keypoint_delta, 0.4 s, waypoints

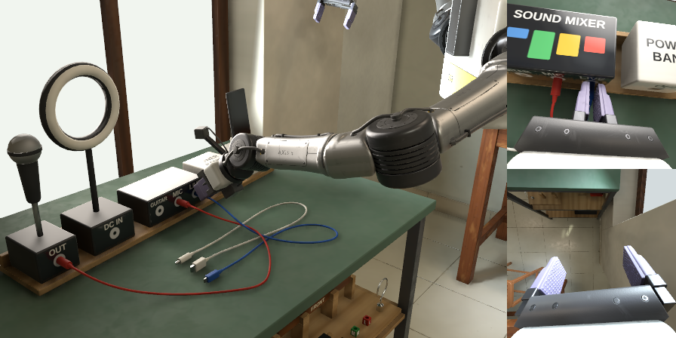R 248 171 1649, -33 90 -29, -83 -13 54, 94. L -108 470 1024, -62 67 42, 62 8 78, 11. Base. Camera 529, 0 38 93, 100 0 0

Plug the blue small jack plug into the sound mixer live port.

R499499501499500501499500501 L513506526464494458479485476 B500500500
